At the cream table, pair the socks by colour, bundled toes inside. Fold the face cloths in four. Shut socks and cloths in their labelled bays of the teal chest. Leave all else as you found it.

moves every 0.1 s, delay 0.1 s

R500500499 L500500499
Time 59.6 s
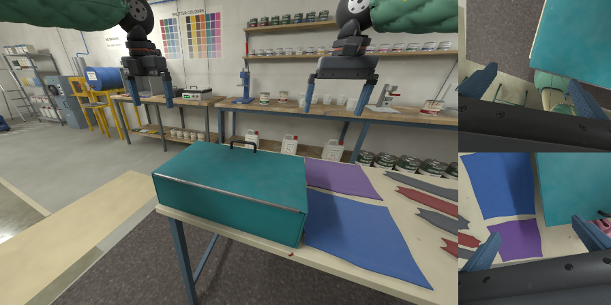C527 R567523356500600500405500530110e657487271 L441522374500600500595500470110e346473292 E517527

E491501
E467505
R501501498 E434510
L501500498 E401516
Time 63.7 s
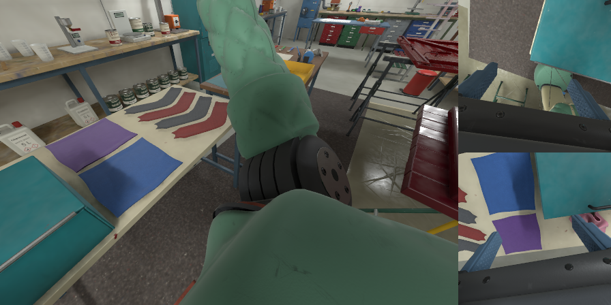C545 R383514321500600500453500412110e484480394 L342513201500600500547500588110e405465092 E438545

R502479500e499480500 L502479500e498478502
R502480500e499480500 L502480500e498478502
R502480501e499480500 L502479500e499478502
R501481500e498481500 L501480500e498478502
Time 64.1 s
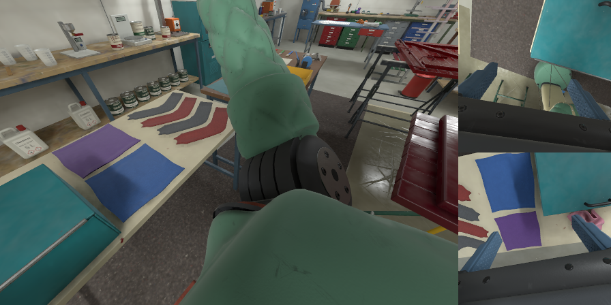C545 R383514321500600500453500412110e484479393 L342513201500600500547500588110e405465092 E438545

R501479500e498479500 L501479500e498477502
R502478500e498478500 L502478500e498477502
R502478500e499478500 L502478500e498476502
R502478500e499478500 L502478501e498476503
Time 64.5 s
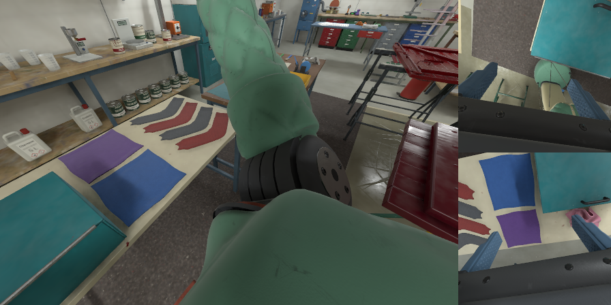C545 R383514321500600500453500412110e484480393 L342513201500600500547500588110e405465092 E438545

R501479501e498480500 L502479501e498477503
R501478501e498480500 L501478500e499477503
R502479500e499479500 L501478500e499477502
R502481500e499480500 L502480500e498479502
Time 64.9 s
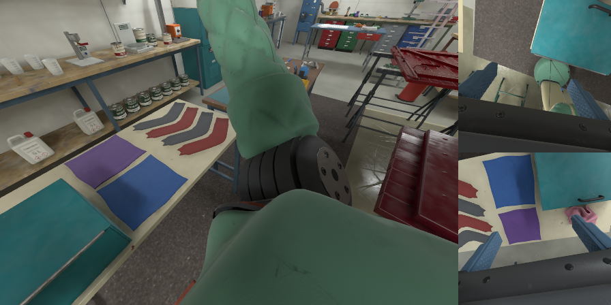C545 R383514321500600500453500412110e484480393 L342513201500600500547500588110e405465092 E438545

R502482500e498481500 L502482500e497479502
R501487500e498482501 L502487500e497481501
R501492500e498488501 L501492500e497487502
hold
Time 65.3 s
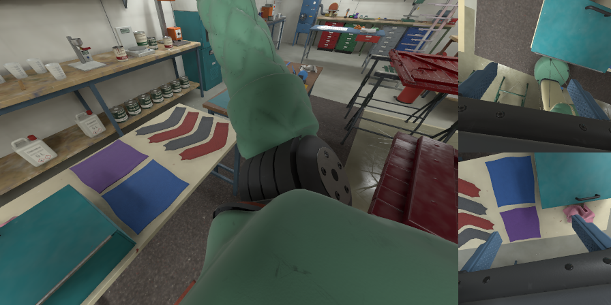C545 R383515321500600500453500412110e484480394 L342514201500600500547500588110e405465092 E438545

hold
hold
hold
hold
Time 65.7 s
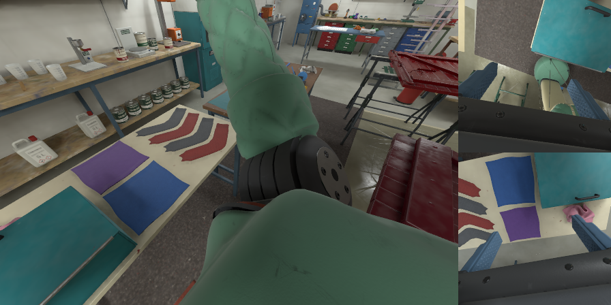C545 R383516321500600500453500412110e484480394 L342515201500600500547500588110e405466092 E438545

E502501
E519507
E548519
E583533
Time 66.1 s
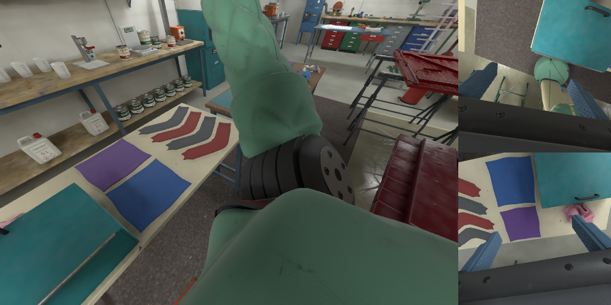C545 R387515325500600500449500414110e490480394 L341514207500600500550500586110e400465095 E440546

R502500500 E613546
E630553
E633554
E621549
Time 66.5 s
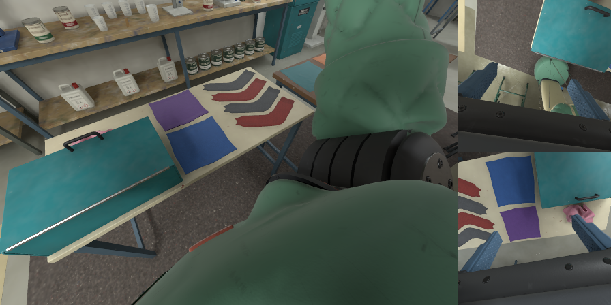C556 R441512368500600500416500445110e565476384 L347511283500600500584500555110e350462157 E467557

E593538
E558523
hold
hold
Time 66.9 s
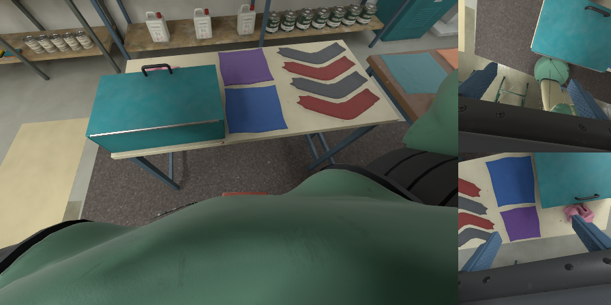C565 R496509383500600500402500481110e616474351 L377508339500600500598500519110e332459221 E489566

hold
hold
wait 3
B502495495
B507485488
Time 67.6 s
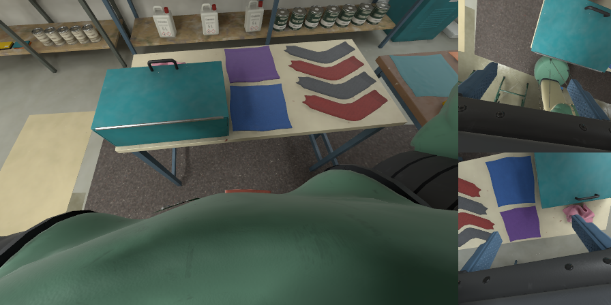C566 R499509383500600500401500483110e619474349 L379508342500600500599500517110e332459225 E490566

B511475479
B515465471
L505499500 B519457463
B522450458
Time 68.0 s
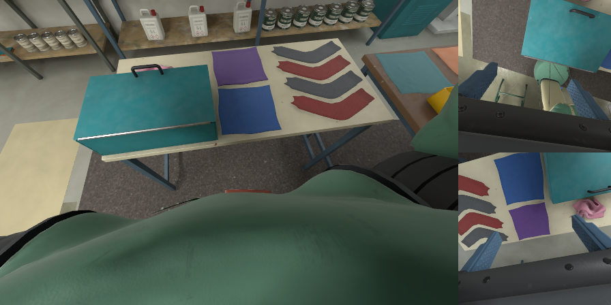C566 R500509383500600500401500483110e621474349 L380508342500600500599500517110e334458226 E490566

B523444453
B525440449
B526437447
B527436446
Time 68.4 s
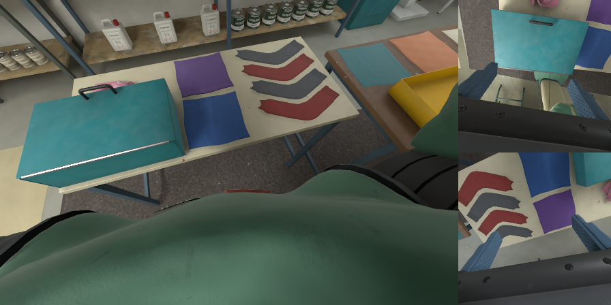C566 R500509383500600500401500483110e620474349 L380508342500600500599500517110e333459225 E490566

B526439448
B523444452
B521449457
B518457464
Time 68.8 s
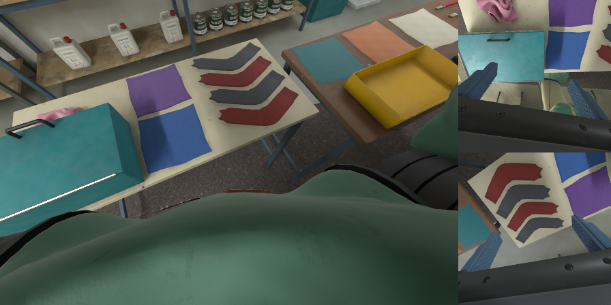C566 R499509383500600500401500483110e618473348 L379508341500600500599500517110e332459224 E490566

B515467472
B511476478
B506487488
hold
